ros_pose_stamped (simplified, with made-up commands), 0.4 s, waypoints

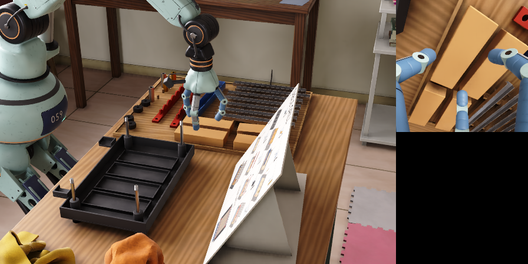R 553 -67 856, 0 -1 -100, -3 100 -1, 77, tips 0 -46 147, 39 24 147, -40 24 147. Base. Camera 1011 -1388 1585, -29 82 -48, 94 33 -1
pose: {position: {x: 0.5534, y: -0.0668, z: 0.8558}, orientation: {x: 0.017, y: -1.000, z: 0.003, w: 0.001}}
gripper: {position: 0.0765}
thumb: {thumb_x: 0.0000, thumb_y: -0.0460, thumb_z: 0.1469}
index: {index_x: 0.0394, index_y: 0.0235, index_z: 0.1468}
middle: {middle_x: -0.0404, middle_y: 0.0237, middle_z: 0.1469}
base: {forward: 0.0000, left: 0.0000, turn_left: 0.000}

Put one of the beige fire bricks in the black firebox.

pose: {position: {x: 0.5544, y: -0.0653, z: 0.8404}, orientation: {x: 0.013, y: -1.000, z: 0.003, w: 0.001}}
gripper: {position: 0.0671}
thumb: {thumb_x: 0.0000, thumb_y: -0.0410, thumb_z: 0.1459}
index: {index_x: 0.0339, index_y: 0.0194, index_z: 0.1457}
middle: {middle_x: -0.0343, middle_y: 0.0195, middle_z: 0.1458}
base: {forward: -0.0002, left: 0.0000, turn_left: 0.000}
